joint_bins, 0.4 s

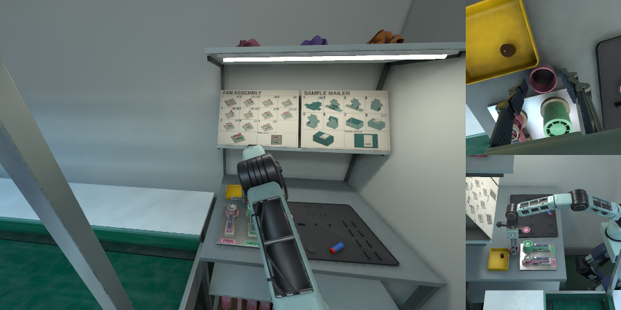R joints -14 52 -27 61 22 71 -3, 666 13 41, 0 0 -100, -13 -99 0, 66. Torso joints 234. Camera 12 132 604, 91 -3 -42, -3 -100 0

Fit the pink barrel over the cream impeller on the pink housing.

128 129 128 128 128 127 128 123 128
